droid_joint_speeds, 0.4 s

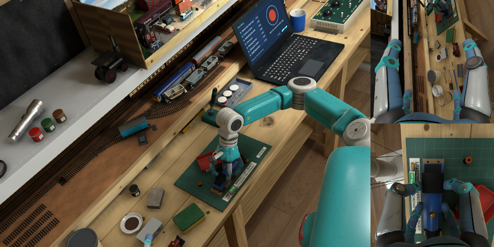R joints 58 60 -47 108 -93 84 -63, 459 -221 52, 8 29 -95, 49 -84 -21, 48, tips 0 -30 124, 32 0 123, 0 32 124, -30 0 124. L joints 52 70 0 107 -68 81 -125, 446 269 347, 39 -76 -52, -91 -24 -34, 126, tips 0 73 123, 73 0 123, 0 -73 123, -73 0 123. Torso joints 439. Base. Camera 84 495 1090, 41 -60 -68, -90 -38 -20

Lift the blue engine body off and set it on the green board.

[0.03, 0.01, 0.02, 0.00, 0.03, 0.02, 0.00, 0.75, 0.000, 0.011, -0.004, -0.016, 0.000, -0.005, 0.000, -0.015, -0.007, 0.015, 0.000, -0.007, 0.00, 0.00, 0.00, 0.00, 0.00, 0.00, 0.00, 0.00, 0.000, 0.000, 0.000, 0.000, 0.000, 0.000, 0.000, 0.000, 0.000, 0.000, 0.000, 0.000, 0.000, 0.000, 0.000, 0.000]
